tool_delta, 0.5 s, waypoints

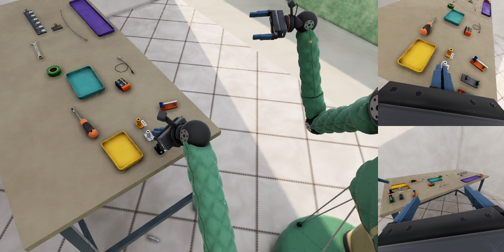R 267 605 1022, -100 7 0, -2 -25 97, 110. L -115 735 569, -63 59 51, 62 0 78, 3. Camera 1646, 0 78 63, 100 0 0

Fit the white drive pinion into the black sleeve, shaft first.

R500500500500500500500 L452453445500500500516
